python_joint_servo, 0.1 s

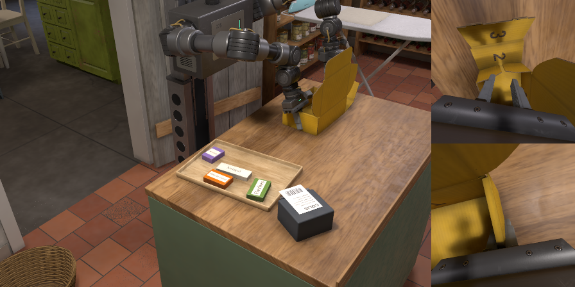R joints 103 10 -115 102 -66 -12 1, 561 -85 21, 33 0 -94, 0 -100 0, 9. L joints 116 26 -113 107 -65 11 60, 545 164 128, 16 -11 -98, 92 -35 19, 34. Torso joints 691. Base. Camera 1315 -1428 920, -56 63 -54, 76 65 -4
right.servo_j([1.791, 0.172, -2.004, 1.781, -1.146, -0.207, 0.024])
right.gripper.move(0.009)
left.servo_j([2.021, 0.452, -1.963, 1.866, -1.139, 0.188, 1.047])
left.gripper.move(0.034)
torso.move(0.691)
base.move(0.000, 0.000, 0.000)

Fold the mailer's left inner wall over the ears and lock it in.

right.servo_j([1.788, 0.173, -2.009, 1.790, -1.143, -0.229, 0.029])
right.gripper.move(0.004)
left.servo_j([2.052, 0.519, -1.982, 1.961, -1.080, 0.125, 0.916])
left.gripper.move(0.031)
torso.move(0.689)
